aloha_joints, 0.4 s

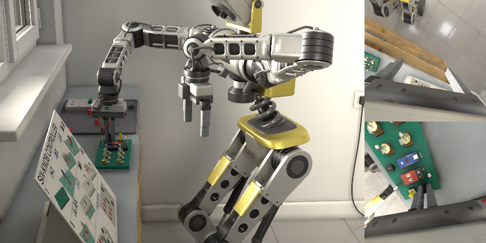R joints 94 36 -111 98 -89 71 -4, 452 -155 39, 0 0 -100, 90 -43 0, 9. L joints -14 113 26 126 114 -85 43, 321 312 223, 0 0 -100, 0 100 0, 110. Torso joints 316. Base. Camera 830 1588 710, -33 -89 -33, -94 34 1
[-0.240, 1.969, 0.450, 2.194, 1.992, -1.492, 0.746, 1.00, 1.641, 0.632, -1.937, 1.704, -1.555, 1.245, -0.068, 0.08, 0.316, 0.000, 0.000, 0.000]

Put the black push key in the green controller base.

[-0.240, 1.969, 0.450, 2.194, 1.992, -1.492, 0.746, 1.00, 1.639, 0.632, -1.937, 1.704, -1.557, 1.242, -0.068, 0.22, 0.316, 0.000, 0.000, 0.000]
